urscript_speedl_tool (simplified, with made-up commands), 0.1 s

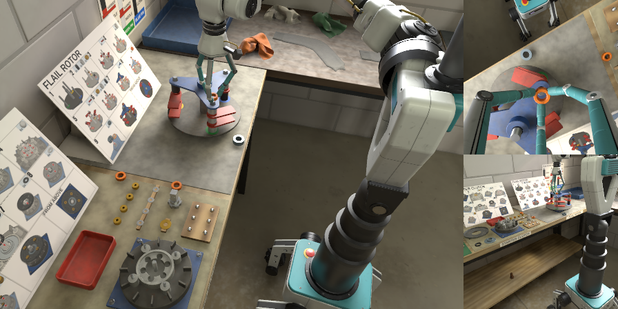R -21 642 840, 0 100 0, -95 0 -32, 21, tips 0 -16 198, 17 10 199, -13 9 198. Base. Camera 1624, 4 73 68, 100 -5 0

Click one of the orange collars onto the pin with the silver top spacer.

speedl(in_tool([-0.002, -0.002, 0.052, 0.00, 0.00, 0.00]), a=5)
rq_move(222)
set_thumb([0.000, 0.000, 0.000])
set_index([0.000, 0.000, 0.000])
set_middle([0.000, 0.000, 0.000])
set_base([0.000, 0.000, 0.00])
